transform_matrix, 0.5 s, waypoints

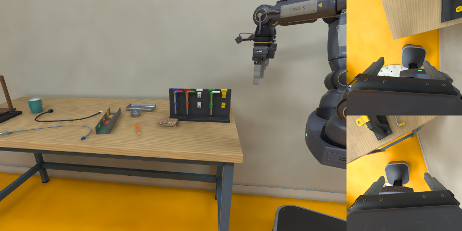R 411 -171 1151, 0 0 -100, 0 -100 0, 110. L 391 215 1157, 0 0 -100, 0 -100 0, 110. Base. Camera 283 1115 1335, 45 -82 -36, -88 -47 -3
right matrix: 1.000 -0.001 -0.001 0.411 -0.001 -1.000 0.000 -0.171 -0.001 0.000 -1.000 1.151; gripper: 0.110
left matrix: 1.000 0.000 -0.001 0.391 0.000 -1.000 0.000 0.215 -0.001 0.000 -1.000 1.157; gripper: 0.110
base: 0.000 0.000 0.000

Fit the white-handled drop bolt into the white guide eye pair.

right matrix: 1.000 -0.001 -0.001 0.408 -0.001 -1.000 0.000 -0.170 -0.001 0.000 -1.000 1.153
left matrix: 1.000 0.000 -0.001 0.387 0.000 -1.000 0.000 0.215 -0.001 0.000 -1.000 1.158
base: 0.020 -0.003 -0.045
